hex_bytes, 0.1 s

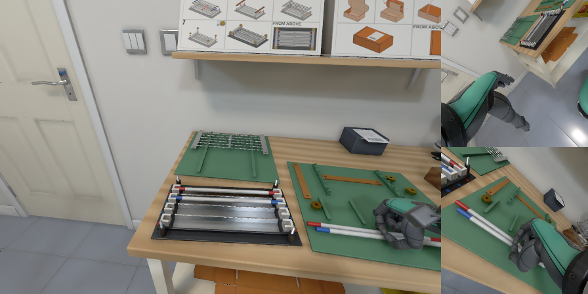R 374 365 258, 0 100 4, 10 -4 99, 0, tips 18 39 105, 20 51 105, 6 44 69, -10 40 61, -21 40 55. L -403 187 48, -1 100 0, -42 -1 -91, 96, tips 15 12 123, 21 -106 124, 4 -106 125, -13 -107 122, -28 -104 102. Base. Head -6 14. Camera 1198, 1 49 87, 100 -3 0

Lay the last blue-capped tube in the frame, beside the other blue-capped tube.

88E81776F800800800FE78008008008008008008008007F48008008008037FD7F1800800800800800800000800800800800800800800800800800800800800800800800800800800800
